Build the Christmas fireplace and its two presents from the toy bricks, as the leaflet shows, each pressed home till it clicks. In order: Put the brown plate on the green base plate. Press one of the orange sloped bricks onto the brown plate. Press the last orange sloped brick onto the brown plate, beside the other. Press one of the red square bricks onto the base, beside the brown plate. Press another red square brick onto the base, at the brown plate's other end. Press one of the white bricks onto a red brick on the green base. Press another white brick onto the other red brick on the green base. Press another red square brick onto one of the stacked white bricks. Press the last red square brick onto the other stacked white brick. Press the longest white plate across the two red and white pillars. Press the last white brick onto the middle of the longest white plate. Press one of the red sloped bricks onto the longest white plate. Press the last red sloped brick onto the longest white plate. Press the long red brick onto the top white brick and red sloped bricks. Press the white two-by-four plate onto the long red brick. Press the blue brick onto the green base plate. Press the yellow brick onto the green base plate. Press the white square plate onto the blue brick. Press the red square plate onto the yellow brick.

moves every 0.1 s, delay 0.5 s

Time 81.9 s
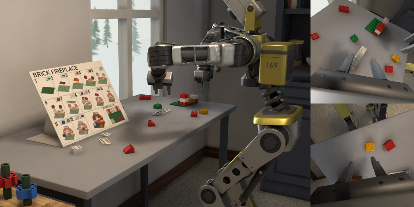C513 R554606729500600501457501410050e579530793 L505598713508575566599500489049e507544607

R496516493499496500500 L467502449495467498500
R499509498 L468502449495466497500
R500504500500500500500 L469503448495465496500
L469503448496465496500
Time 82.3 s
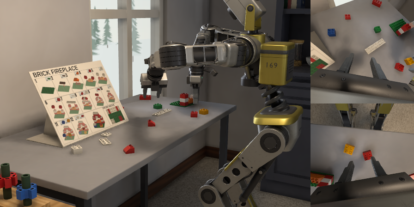C513 R545611712500600500484500401050e565535778 L491599692481579558595500531049e517543591

L470503448497466496500
L471502448497467496500
L471502448498469495500
L472504448499471495500
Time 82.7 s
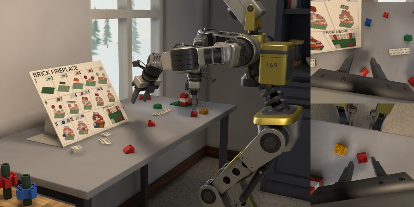C513 R544616710500600500487500401050e563538776 L478599670460584537568500573049e525544583

L473504449499473496500
L473504450499475497500
L473504450499477497500
L473505450500480497500
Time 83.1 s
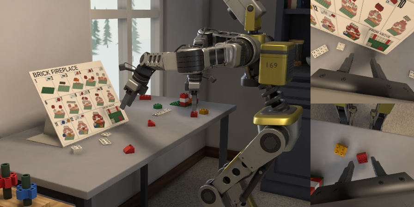C513 R545616710500600500487500401050e563538776 L466600648454588513526500597049e529545580

L473505451500482497500e496497503
L473506451500484498500
L473507452500487499500
L473510453500489499500
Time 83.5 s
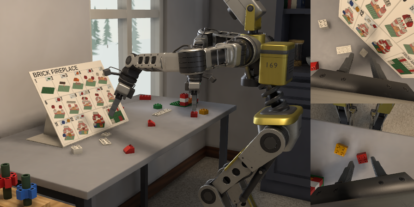C513 R545616710500600500487500401050e563538776 L454602626457590495488500599049e530545579

Re501500500 L474511454500490499500e487499511
L477513460500492499500
L481513468500494500500
L489516480500496500500
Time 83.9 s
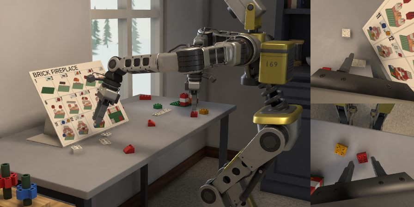C513 R544616710500600500487500401050e563537776 L443605604463592486465500594049e528544581

L494515490500497500500
L498509497
hold
L500501500
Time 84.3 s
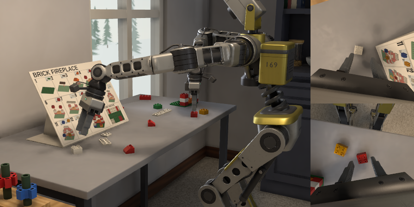C513 R545616710500600500487500401050e563537776 L434610587467593482454500589049e522545586

hold
R500501500 L500500500
R500506500
R500512500
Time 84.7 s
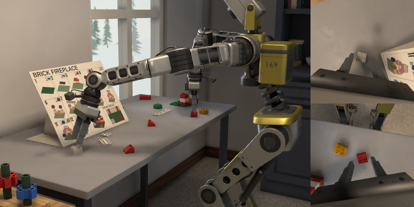C513 R544616710500600500487500401050e563537776 L432615585467593482452500587049e520546588

R500514500
R500513500
R500509500
R500505500
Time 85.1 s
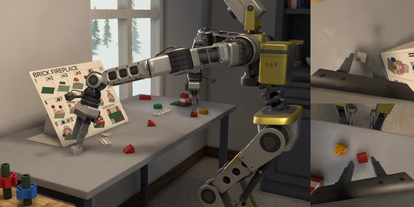C513 R544617710500600500487500401050e563538776 L432615585467593482452500587049e520546588

R500503500
hold
hold
hold
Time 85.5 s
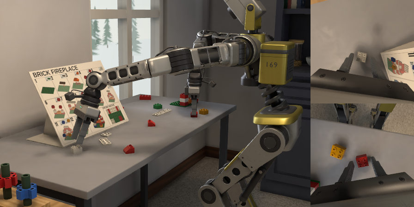C513 R544622710500600500487500401050e562541775 L432615585467593482452500587049e520546588

R500499500500500500460
R500499500500500500460
R500500500500500500460
R500500500500500500490
R500494501500500500490
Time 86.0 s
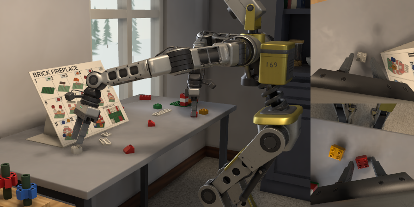C513 R544623710500600500487500401050e562541775 L432615585467593482452500587049e520546588

R500482502500501500490
R500472511500502500500
R502468525500503500500
R504471538500506500500
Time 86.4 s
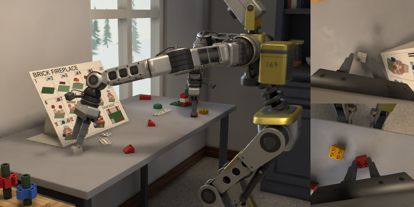C513 R544622710500600500487500401030e562541775 L432615585467593482452500587049e520546588

R505477546500508500500
R505482550500510500500
R505486552501512499500
R505489553501514499500
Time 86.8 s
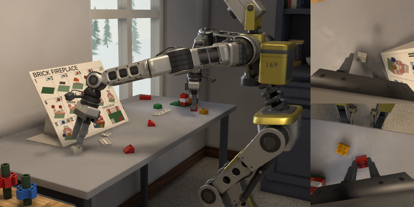C513 R545612715500600500484500401030e567535781 L432615584467593482452500587049e520546588

R505491553500515500500e543497524
R505493553500515500500e543498521
R505495553500514500500e541500517
R504498553501512500500
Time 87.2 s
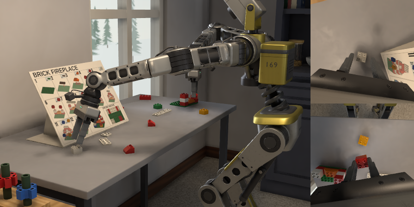C513 R547603739500600500468500405030e583531796 L432615585467593482452500587049e520546588

R505501553501510500500
R504507547501507500500
R504515537500505500500
R502519524
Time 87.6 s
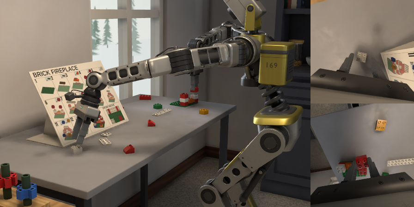C513 R548601759500600499450499413030e601530806 L432614585467593482452500587049e520546588

R501518512501501500500
R500513504
hold
hold
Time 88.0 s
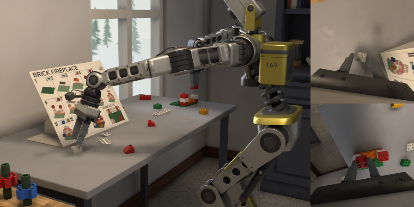C513 R550604779500600499441499419030e613534810 L432615585467593482452500587049e520546588

R500500499
hold
R500501500
R501502500
